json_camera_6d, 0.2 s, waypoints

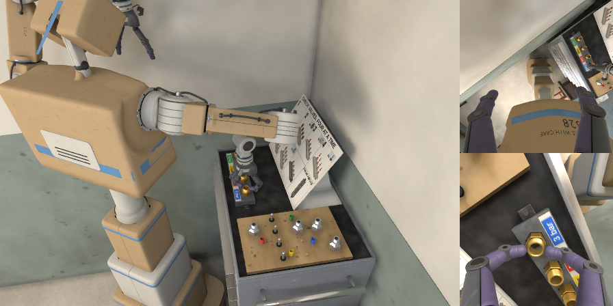R 63 141 1241, 6 78 63, -91 -22 36, 27, tips 0 -23 130, 0 20 130. L -340 -358 1123, 6 78 63, 91 22 -36, 126, tips 0 75 146, 0 -74 147. Base. Camera 941, -6 -78 -63
{"right": {"position": [0.063, 0.141, 1.241], "rotation": [-0.419, 0.589, -0.692, -0.906, -0.222, 0.360], "gripper": 0.027, "thumb": [0.000, -0.023, 0.130], "index": [0.000, 0.020, 0.130]}, "left": {"position": [-0.340, -0.358, 1.123], "rotation": [0.416, -0.588, 0.694, 0.908, 0.222, -0.356], "gripper": 0.126, "thumb": [0.000, 0.075, 0.146], "index": [0.000, -0.074, 0.147]}, "base": [0.000, 0.000, 0.000]}

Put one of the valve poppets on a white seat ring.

{"right": {"position": [0.063, 0.140, 1.241], "rotation": [-0.420, 0.589, -0.691, -0.906, -0.223, 0.360], "gripper": 0.027, "thumb": [0.000, -0.022, 0.130], "index": [0.000, 0.021, 0.131]}, "left": {"position": [-0.340, -0.358, 1.123], "rotation": [0.416, -0.589, 0.693, 0.908, 0.221, -0.357], "gripper": 0.126, "thumb": [0.000, 0.075, 0.146], "index": [0.000, -0.074, 0.147]}, "base": [0.000, 0.000, 0.000]}
